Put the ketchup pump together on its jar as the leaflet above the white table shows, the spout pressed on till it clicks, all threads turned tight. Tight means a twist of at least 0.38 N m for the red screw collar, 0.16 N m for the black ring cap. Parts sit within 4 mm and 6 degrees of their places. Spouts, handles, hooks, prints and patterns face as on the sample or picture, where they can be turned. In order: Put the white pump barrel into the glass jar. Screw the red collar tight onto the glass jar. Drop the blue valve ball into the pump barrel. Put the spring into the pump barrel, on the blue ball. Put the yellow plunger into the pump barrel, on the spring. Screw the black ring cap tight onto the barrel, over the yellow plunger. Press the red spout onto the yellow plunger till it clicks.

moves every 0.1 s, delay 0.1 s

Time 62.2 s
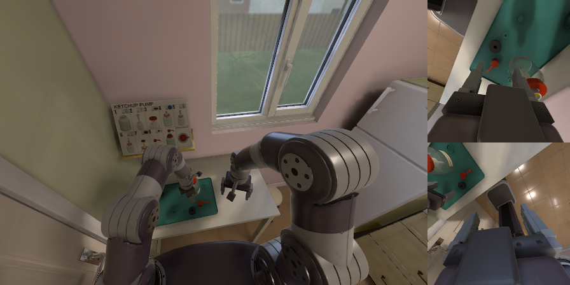C543 R524654323500600500597500477094e538544278 L464713347500600500436500576066e461594320

L501548492500480500500
L500544494500485500500
L500534497501491500500
L500523499501496500500
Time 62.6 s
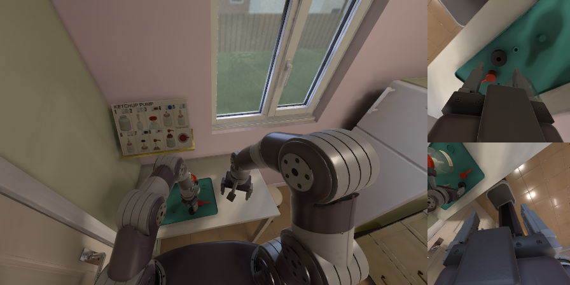C543 R524654323500600500597500477094e538544278 L465731344500600499418501558066e462607323

L500513500501498500500
L500506500
L500503499
hold
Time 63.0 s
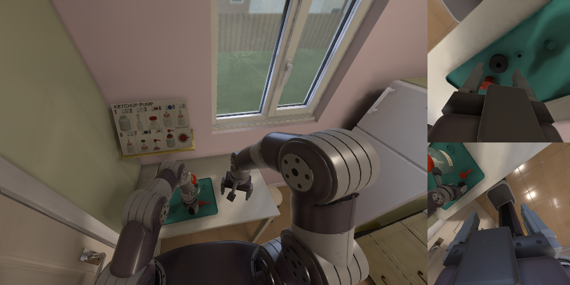C543 R524654323500600500597500477094e538544278 L465738344500600500416500554066e462615324

hold
hold
L499506499
L499514499
